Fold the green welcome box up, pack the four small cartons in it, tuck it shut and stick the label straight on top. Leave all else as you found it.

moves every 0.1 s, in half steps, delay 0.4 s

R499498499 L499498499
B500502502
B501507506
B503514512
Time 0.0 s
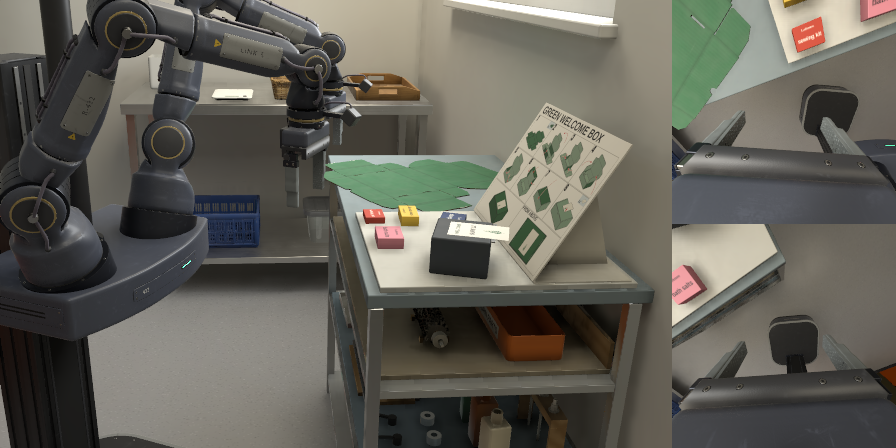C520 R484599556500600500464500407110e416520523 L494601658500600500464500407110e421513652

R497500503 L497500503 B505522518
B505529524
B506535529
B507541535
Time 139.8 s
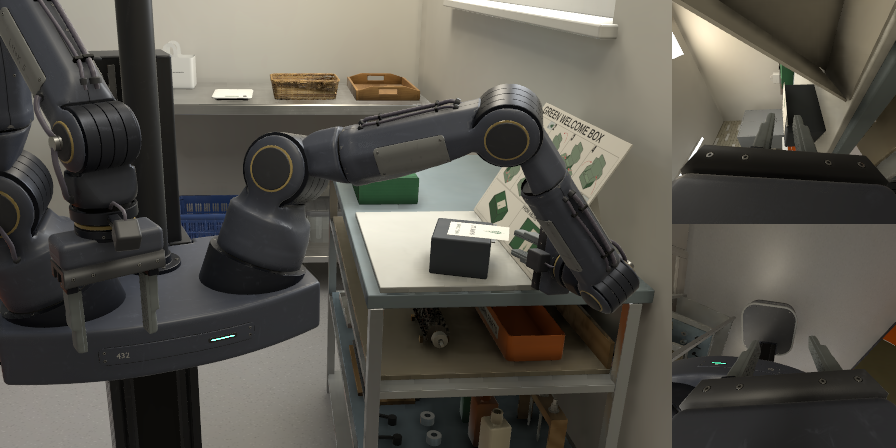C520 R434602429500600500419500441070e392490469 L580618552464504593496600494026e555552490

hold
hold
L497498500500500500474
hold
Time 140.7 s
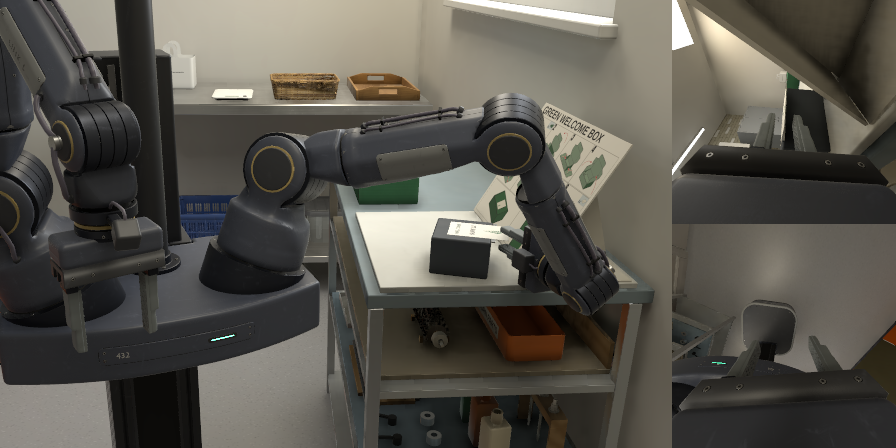C520 R434602429500600500419500441070e392490469 L577619560463500593499600500018e556554492

L492478503
L483468506
L475462509
L468450511
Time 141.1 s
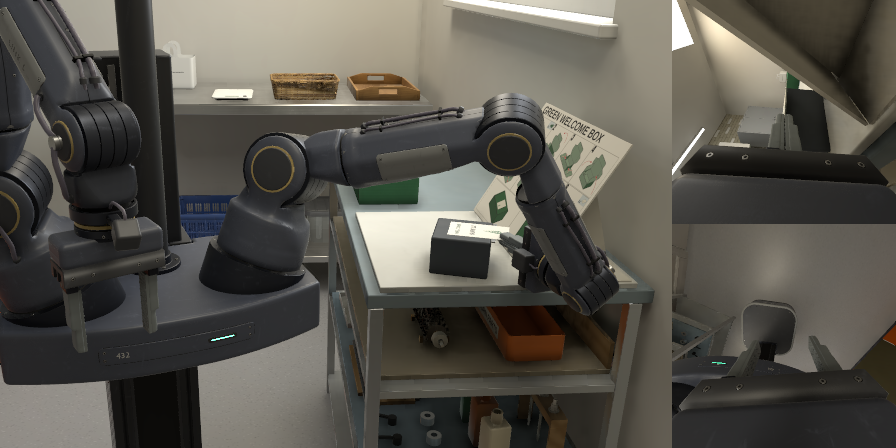C520 R434602429500600500419500441070e392490469 L577619560463500593499600500000e556554492

L459442511
L452438513
L449434513
L446440510
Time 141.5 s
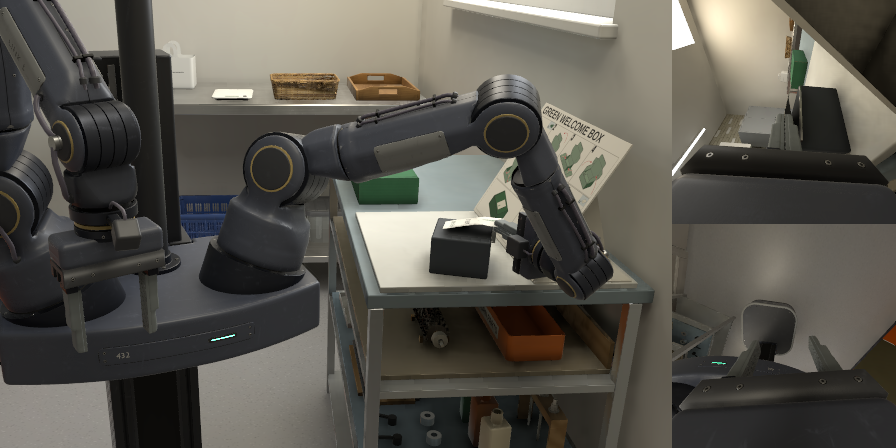C520 R434602429500600500419500441070e392490469 L573611561463500593499600500000e554548492

L441452504
L438460499
L442464497e469454515
L458474498
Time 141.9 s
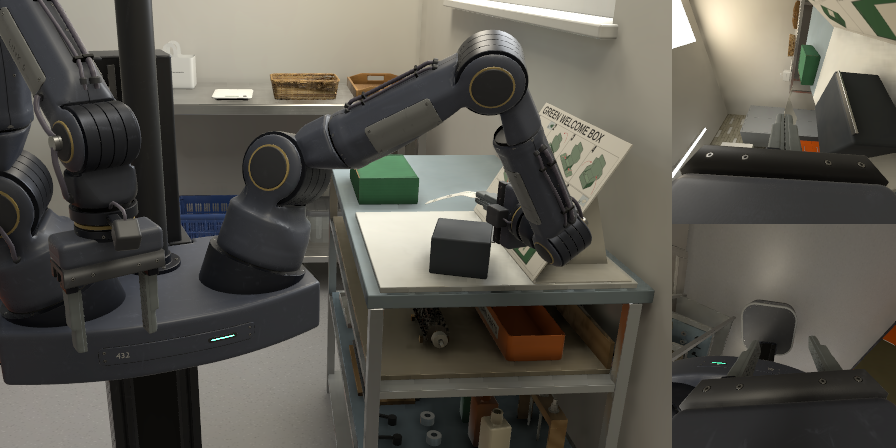C520 R434602429500600500419500441070e392490469 L563598564463500593499600500000e548533492

hold
hold
hold
L496498502 B498502503
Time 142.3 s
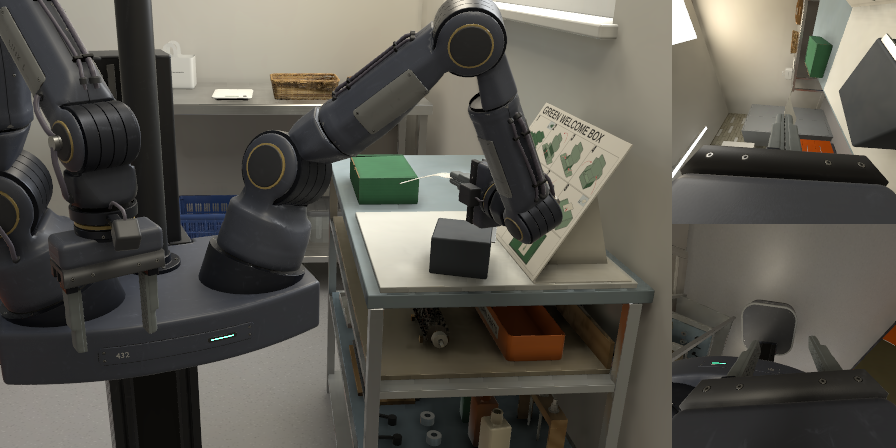C520 R434602429500600500419500441070e392490469 L551590563464500593499600500000e540521495

B493506512
B485512525
B478518538
B471523550
